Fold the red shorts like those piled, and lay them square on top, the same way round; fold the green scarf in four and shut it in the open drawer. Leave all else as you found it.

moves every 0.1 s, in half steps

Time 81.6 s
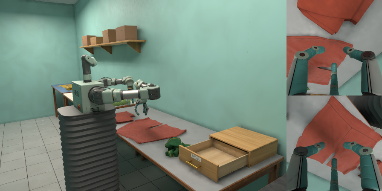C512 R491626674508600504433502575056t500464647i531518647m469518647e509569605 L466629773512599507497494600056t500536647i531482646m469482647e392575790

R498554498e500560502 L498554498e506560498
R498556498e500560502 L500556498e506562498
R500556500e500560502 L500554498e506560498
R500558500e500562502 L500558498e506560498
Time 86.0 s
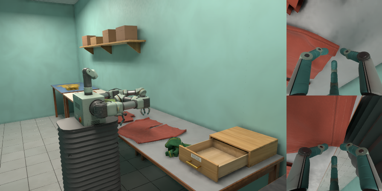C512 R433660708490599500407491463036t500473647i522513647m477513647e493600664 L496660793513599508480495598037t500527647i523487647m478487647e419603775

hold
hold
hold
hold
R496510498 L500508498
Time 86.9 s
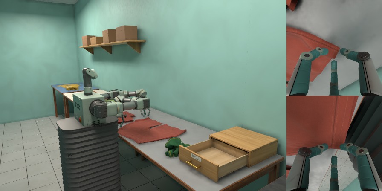C512 R433665708491600500407492464036t500473647i522513647m477513647e492602665 L497665793512599507480495598037t500527647i523487647m478487647e421605773

R494544498 L502542500
R496536496 L500534498
R498528498 L498526496
R498520498 L498518496
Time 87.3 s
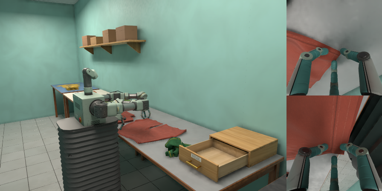C512 R432671708494600500407494464036t500473647i522513647m477513647e491606666 L498671794511599507480495598037t500527647i523487647m478487647e422609771

R500512498 L498510498500500500500
R500506498
hold
Ri501500500
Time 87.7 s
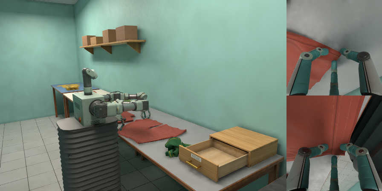C512 R432672708495600500407495464036t500474646i522513647m477513647e491606666 L498672794511599507480496598036t500527647i522487646m477487647e423609771

L498504498
hold
Li502499502
Rt500502500i498499500m502499500 Lt500497500i500500502m502501500
Rt500507498i491494496m509494496 Lt500495498i496502499m506504498
Rt500514494i482489491m518489491 Lt500498500i499501501m502501500
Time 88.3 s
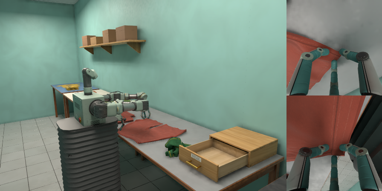C512 R432672708495600500407495464032t500476646i521512646m480512646e491606666 L497672794511599506480496598032t500524646i520488646m479488647e423609771

Rt500518492i477486487m523487487 Li500500501
Rt500512495i485491492m515492492 Li502499502
Rt500504499i496498499m504498499
Rt500500501i498500501m502501501 Lt500497500i500500501m502501500
Lt500495498i496502499m506504498
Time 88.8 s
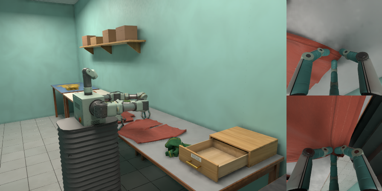C512 R432673708494600500407495464005t500487642i509504640m491503641e491607666 L498672794511599507480496598030t500524647i519489646m480488647e423609771

Rt500500501i499500501m502501500 Lt500498500i499500501m502501500
Rt500499502i501501502m500501501 Lt500495498i495503498m506504497
Rt500500501i500501501m501501500 Lt500499501i500500502m500500501
Rt500505498i493497497m507497497 Lt500497499i497502499m505503498
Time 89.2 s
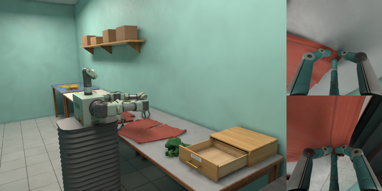C512 R432673708494600500407495464008t500486644i510505643m490505643e491607666 L498672794511599507480496598020t500519645i515491645m485491645e423609771

Rt500506498i492496496m508496496 Lt500490495i488507494m513508493
Rt500504499i494497498m506497498 Lt500498499i499501500m502501499
Rt500502500i497499499m504498499 Lt500494498i493505497m507504497
Rt500501501i498500501m502500500 Lt500504502i504498503m495497503
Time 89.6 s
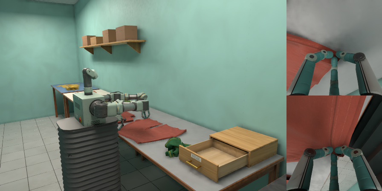C512 R432673708494600500407494464006t500487644i509505643m491504643e491607666 L498673794511599507480496598006t500513644i509495643m492495642e423610771

Rt500505498i493496497m508496496 Lt500496499i494503498m506503498
Rt500509496i488494494m512494493 Lt500487494i484509490m516509490
Ri489494494m511494494 L498496496t500482490i479512484m522512484
Rt500507497i492496496m509496495 Lt500505503i504497503m496497503
Rt500512493i484492490m516492489 Lt500500501i497501500m503501500
Rt500518490i478488484m522488483 Lt500506503i505496504m495496504
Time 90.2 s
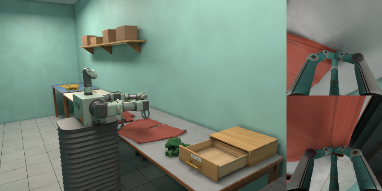C512 R432673708494600500407495464003t500489644i508503643m491504643e491607666 L498673794511599507480496598003t500512644i508496644m493496644e423610771

Rm523488483 Lt500495498i493503497m507503497
Lt500502502i504497503m495496503
R498500496t500523484i472485475m530484474 L498496496t500500502i501499503m498498503
Rt500525483i470484473m531483472 Lt500503502i503498502m497498502
Ri470483472m531483471 Lt500490495i487507492m514508491
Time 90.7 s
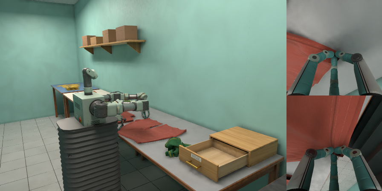C512 R432673708494600500407495464002t500490643i508504643m492504643e491607666 L498672794511599507480496598005t500512646i508496645m491495646e423610771

Lt500479487i475514480m527516479
Lt500473481i468518470m533519469
Li469517470m531517469
Lt500503503i502497504m498498504
Lt500502503i501498504m499499504
Lt500501503m500499503
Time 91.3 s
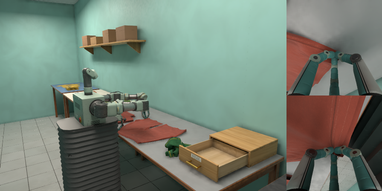C512 R432673708494600500407495464002t500490643i508504643m492504643e491607666 L498673794511599507480496598000t500510646i506498645m493497646e423610771

Lt500496500i497500501m504501500
Lt500495500i496501501m505502500
Lt500494499i495502500
Lt500493499i494502500m506503499
